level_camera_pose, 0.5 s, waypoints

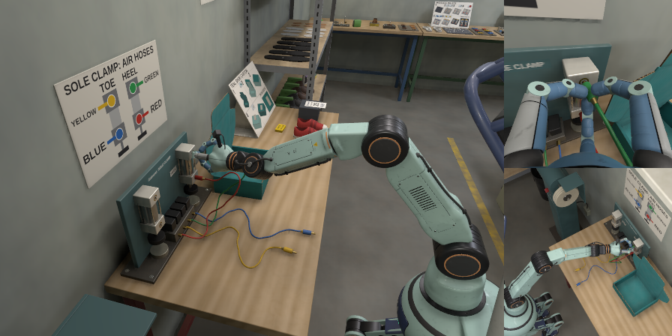R -177 575 951, -79 18 58, 60 42 68, 9, tips 0 -9 130, 12 7 132, -14 7 132. Base. Camera 810, 0 55 83, 100 -1 0
R456644488421518558560542568009t500500500i500500500m500500500 B500500500

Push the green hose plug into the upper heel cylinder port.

R453644489421518558560542568000t500508495i483491486m517493488
